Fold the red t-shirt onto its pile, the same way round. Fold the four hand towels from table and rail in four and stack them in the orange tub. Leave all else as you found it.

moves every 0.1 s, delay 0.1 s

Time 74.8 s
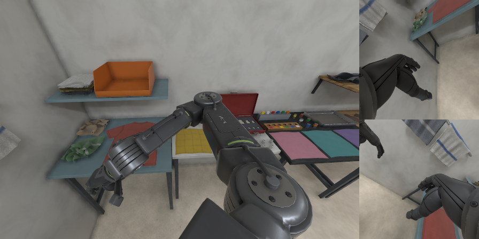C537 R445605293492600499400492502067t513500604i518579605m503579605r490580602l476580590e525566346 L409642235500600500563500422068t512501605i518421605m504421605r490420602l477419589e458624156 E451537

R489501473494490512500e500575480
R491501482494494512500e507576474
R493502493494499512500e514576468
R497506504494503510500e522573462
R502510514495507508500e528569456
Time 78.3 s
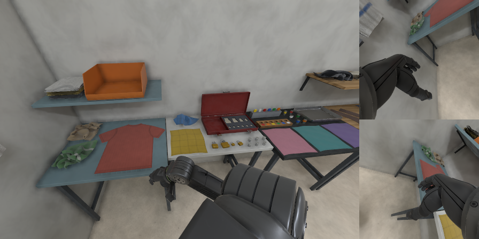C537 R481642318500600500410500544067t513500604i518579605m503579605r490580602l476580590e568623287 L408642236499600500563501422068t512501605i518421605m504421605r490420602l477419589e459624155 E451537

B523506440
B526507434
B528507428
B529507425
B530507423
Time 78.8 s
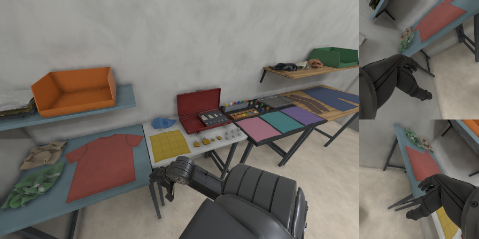C537 R481642318500600500410500544067t513500604i518579605m503579605r490580602l476580590e569623286 L409642236500600500563501422068t512501605i518421605m504421605r490420602l477419589e458624157 E451537

B530508423
B529507425
B528507429
B526507434
B523506440
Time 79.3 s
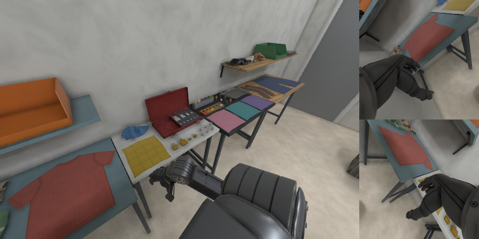C537 R481642318500600500410500544067t513500604i518579605m503579605r490580602l476580590e569623286 L409642235500600500563500422068t512501605i518421605m504421605r490420602l477419589e458624156 E451537

R501500499 L501500499500500500500 B519505448
B516504458
B512503468
B508502479
B504502491
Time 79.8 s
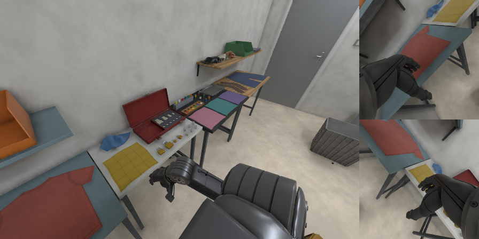C537 R481642318500600500410500544067t513500604i518579605m503579605r490580602l476580590e569623286 L409642235500600500563500422068t512501605i518421605m504421605r490420602l477419589e459624155 E451537

hold
L501499499
hold
hold
hold
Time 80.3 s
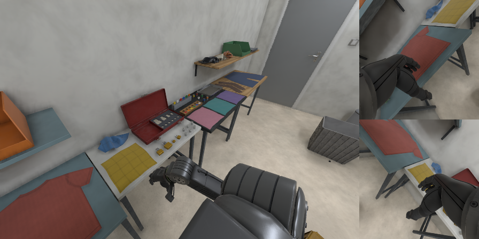C537 R481642318500600500410500544067t513500604i518579605m503579605r490580602l476580590e568623286 L409642235500600500563500422068t512501605i518421605m504421605r490420602l477419589e457624156 E451537

B504503500
B512511500
B521520500
B530528500
B537534500
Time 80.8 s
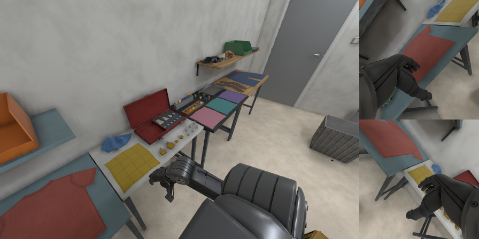C537 R480642318500600500410500544067t513500604i518579605m503579605r490580602l476580590e566623286 L408641235499600500563501422068t512501605i518421605m504421605r490420602l477419589e456624156 E451537

B542539500
B545541500
B546542500
B544540500
B539537500
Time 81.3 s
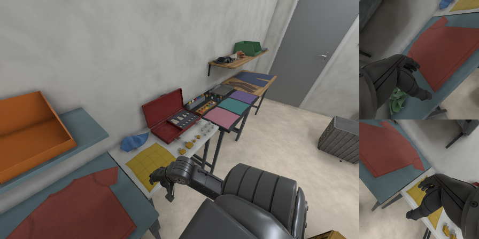C537 R481642318500600500410500544067t513500604i518579605m503579605r490580602l476580590e572623286 L409642235500600500563500422068t512501605i518421605m504421605r490420602l477419589e461624156 E451537

B534531500
B526524500
B517516500
B508508500
hold
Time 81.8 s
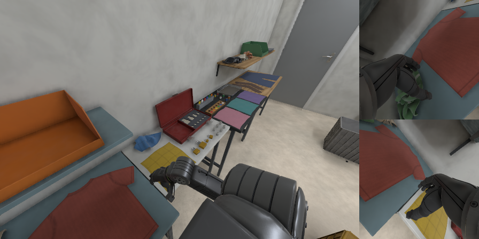C537 R482642318501600500410501544067t513500604i518579605m503579605r490580602l476580590e571622285 L410642235500600500563500422068t512501605i518421605m504421605r490420602l477419589e460624156 E451537

hold
hold
hold
hold
hold
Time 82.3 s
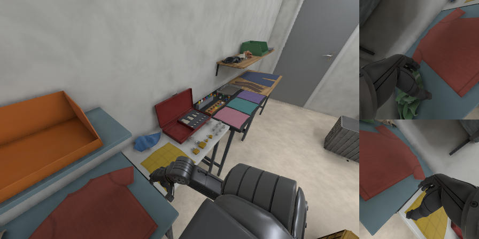C537 R481642318500600500410500544067t513500604i518579605m503579605r490580602l476580590e569623286 L409642235500600500563500422068t512501605i518421605m504421605r490420602l477419589e458624156 E451537

hold
hold
E504501
E524506
E555512
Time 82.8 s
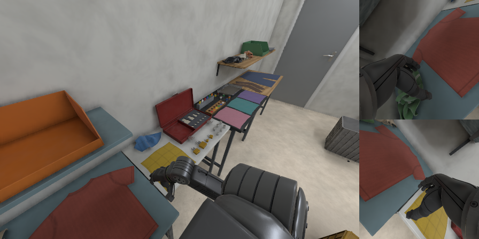C537 R482642318500600500411500545067t513500604i518579605m503579605r490580602l476580590e569623285 L409642236500600500562500421068t512501605i518421605m504421605r490420602l477419589e457624157 E452537

E589519
E617525
E632528
E633528
E619525
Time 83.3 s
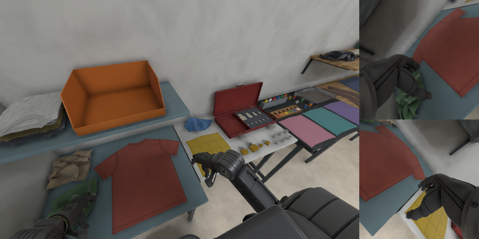C544 R531639317500600500447500585067t513500604i518579605m503579605r490580602l476580590e589620244 L426639284500600500513500401068t512501605i518421605m504421605r490420602l477419589e427622191 E483544

E591519
E555512
hold
hold
hold
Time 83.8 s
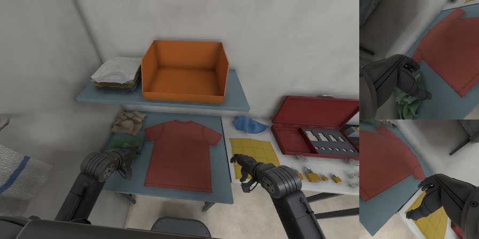C548 R562638300500600500483500599067t513500604i518579605m503579605r490580602l476580590e588618210 L453637310500600500474500404068t512501605i518421605m504421605r490420602l477419589e418620224 E505549

hold
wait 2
R499502501t500502500i500499500r500499500e503499501 L511503500500501500500e497500505
R498505502500501500500i500498500m500498500r500498500l501498501e505498502 L523508500500503500500t500498500i500502500m500501500r500502500e498501510
R497509505500502500500t500507501i500496501e506498504 L540514501500505500500t501493501i500504501m500502500l500501501e508506514
R497512508t500502500i500497500r500498500e504500506 L553519501500506500500t500499500i500502500r500502500l500499500
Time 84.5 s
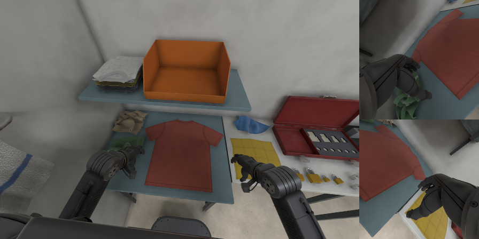C548 R562639301500600500485500599063t513502605i518577605m503578605r490578602l477579590e589618211 L459640311500600500471500404064t512499605i518422605m504422605r490421602l477419590e418621227 E506549

R496514511500502500500t500505500i500497500r500498500e500503508 L562521501500507500500t500495500i500503500m500502500r500502500l500503501
R495514513500503500500t500512500i500494500m500497500r500497500l500498501 L565521501500508500500t501485500i500508500m500504500r500503500l500503501
R494514515t500501500i500499500m500499500 L564521501500508499500t500501500i500499500m500501500r500502500
R493513516500503500500t500508500i500495500m500496500r500497500l500498501 L561520501500509499500t500490500i500506500m500505500r500503500l500502501
R492512518501503500500t500494500i500501500m500498500 L557519501500509499500t499506499i500498499m500501500l500502501e529508516
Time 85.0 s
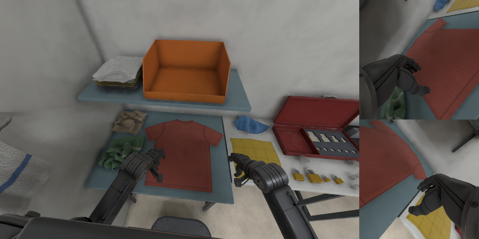C548 R560645306500600499488501599052t513510605i518572606m503575605r490575602l477576591e587620215 L484648311500600500461500408054t513492605i518427606m504425605r490424602l477423591e432626233 E506549

R491512519501503500500t500497500i500500499m500497500r500498500l500498500 L553518501501509499500t500503499i500500499m500502500r500502500l500502501e520505521
R491511521501503500500i500501500l500499500 L548516500501508499500t500505499i500498500e512503525
R491511522500503500500t500499500i500499500m500498500r500498500l500498500 L544515500501508499500t500501500i500501500m500502500r500502500l500502500e506501529
R491510524t500505500i500497501 L537513500500508500500t500495500i500504500m500501500e506501526
R490509525500502500500t500500499i500498500m500498500r500498500l500498500 L531511500500508500500t500498500i500502500m500502500r500502500l500501500
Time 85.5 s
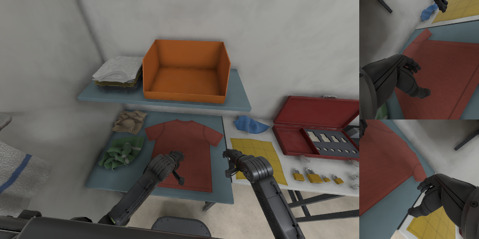C548 R557650314500600499492501600051t513508605i518571605m504572605r490572602l477573592e581624222 L503655312500600500451500413052t513493605i518428605m504428605r490427602l477426592e437628242 E506549

R490508525501503500500t500505500i500496500m500498500 L524508500500508499500t500494500i500503500m500502500r500502500l500501500
R489507525501503500500t501512498i500492499m500495499r500498500 L517506500500508499500t501490499i500505500m500504500r500502500l500502500
R489506526501503500500t500499500i500501500m500499500 L510503499500506499500t500501500i500501500m500502500
R488505528500503500500t500497500i500503500 L505501500500504500500i500499500
R488505530500503500500
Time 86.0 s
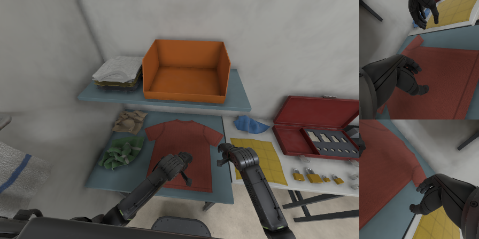C548 R553652324500600500495500600041t513514604i518567605m504569605r490570602l477572592e577625230 L510657312500600500443500418043t513487604i518432605m504431605r490429602l477428592e439628246 E506549

R488505533500503500500t500497500
R487505535501503500500 L500500499t500501500
R486505538501503500500e489496537
R485504540501503500500e494492541
R484504543501503500500e499488545
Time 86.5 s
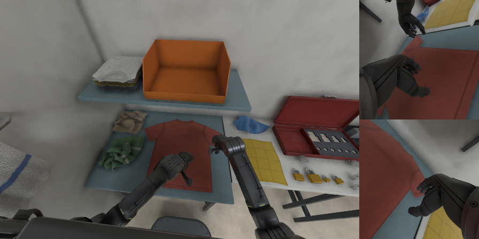C548 R548655338500600499500501600048t513509604i518570605m504570605r490570602l477572592e571626243 L510657312500600500442500418048t513491605i518430605m504431605r490429602l477428592e440628247 E506549

R484503545501503500500e501484548
R483503547501503500500e502480551
R483502549500503500500e500476554
R483502551500503500500e497472556
R483501553501503500500e489469556
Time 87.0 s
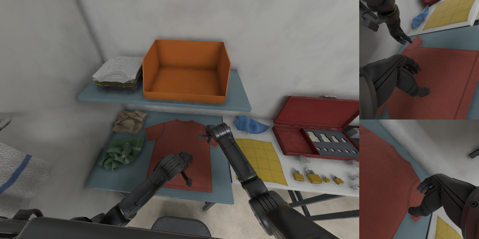C548 R541657359500600499504501600048t513509604i518570605m504570605r490570602l477572592e570617266 L510658312500600500442500418048t513491605i518430605m504431605r490429602l477428592e440628246 E506549

R483501553501503500500e479468552
R485500546501503500500
R488499537
R492498523
hold
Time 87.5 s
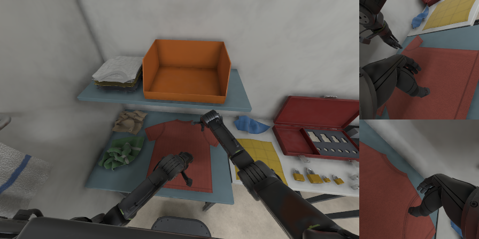C549 R536658376500600499507501600048t513509604i518570605m504570605r490570602l477572592e562607283 L511658312500600500442500418048t513491605i518430605m504431605r490429602l477428592e440628246 E506549

R498499503
hold
hold
hold
B500500503
B500500513
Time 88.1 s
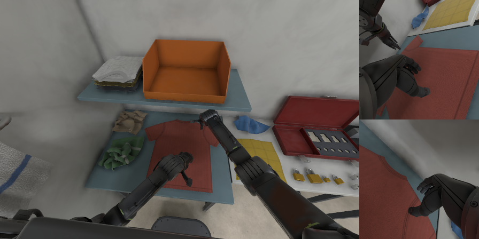C549 R535658377500600500507500600048t513509604i518570605m504570605r490570602l477572592e561606284 L510658312500600500442500418048t513491605i518430605m504431605r490429602l477428592e440628246 E506549

B500500528
B500500542
B500500553
B500500562
B500500568
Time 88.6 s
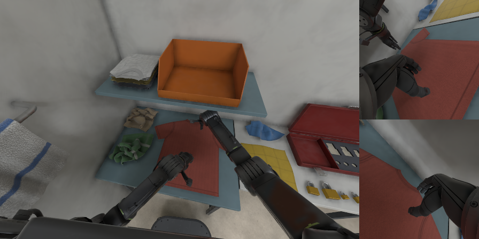C549 R535658377500600500507500600048t513509604i518570605m504570605r490570602l477572592e559606285 L510658312500600500442500418048t513491605i518430605m504431605r490429602l477428592e439628244 E506549

B500500571
B500500572
B500500569
B500500562
B500500552
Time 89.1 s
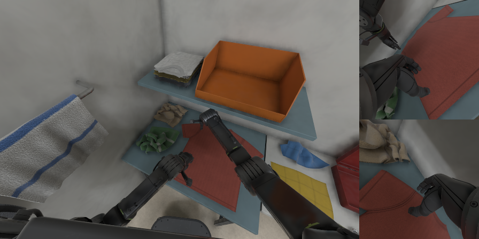C549 R535658377500600500507500600048t513509604i518570605m504570605r490570602l477572592e561606284 L511658312500600500442500418048t513491605i518430605m504431605r490429602l477428592e440628246 E506549

B500500541
B500500528
B500500514
hold
hold
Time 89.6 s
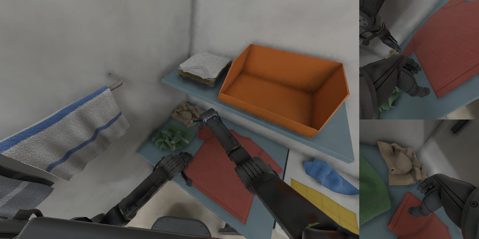C549 R535658377500600500507500600048t513509604i518570605m504570605r490570602l477572592e561606284 L511658312500600500442500418048t513491605i518430605m504431605r490429602l477428592e440628246 E506549

hold
hold
hold
E496500
E477502
E446505
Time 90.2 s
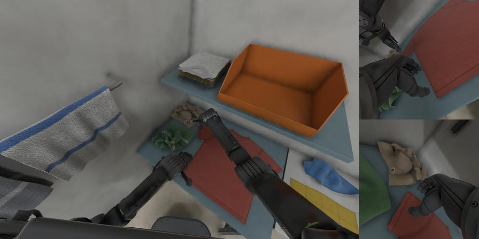C549 R531658378500600500505500600048t513509604i518570605m504570605r490570602l477572592e560606285 L508657312500600500445500417048t513491605i518430605m504431605r490429602l477428592e439628245 E504549

E416508
E400509
E404509
E429506
hold
